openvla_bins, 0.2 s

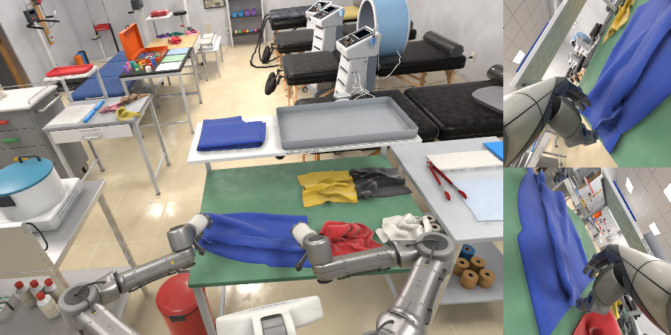R 200 285 1245, 30 45 84, -53 -66 54, 50, tips 13 17 134, 25 84 135, 7 84 136, -11 84 131. L -202 269 1339, -10 50 86, -46 74 -49, 50, tips 13 -18 134, 24 -84 135, 6 -84 135, -11 -84 131. Base. Camera 1028, -10 -81 -57

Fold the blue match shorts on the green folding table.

127 128 128 126 129 130 137 127 125 128 128 131 128 128 131 128 128 131 128 130 127 126 125 128 127 136 128 131 128 128 125 128 128 125 128 128 125 129 128 128 128
